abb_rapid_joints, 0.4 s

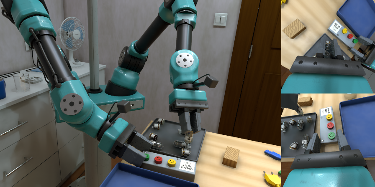R joints 1 48 89 96 29 -139, 745 -88 923, 64 65 -41, 72 -70 0, 49. L joints -10 43 103 -122 9 -70, 761 47 974, 63 -24 -74, -26 -96 10, 17. Camera 1161 -317 1253, -84 43 -34, 45 89 4
T_ROB_R: MoveAbsJ [1.0,47.9,89.2,95.5,29.0,-139.2], vmax, fine, tool0;
T_ROB_R: g_MoveTo 49.2;
T_ROB_L: MoveAbsJ [-9.8,43.4,103.2,-121.8,8.8,-70.4], vmax, fine, tool0;
T_ROB_L: g_MoveTo 17.4;

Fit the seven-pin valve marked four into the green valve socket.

T_ROB_R: g_MoveTo 39.3;
T_ROB_L: MoveAbsJ [-9.0,43.7,101.5,-122.3,1.3,-75.4], vmax, fine, tool0;
T_ROB_L: g_MoveTo 0.0;
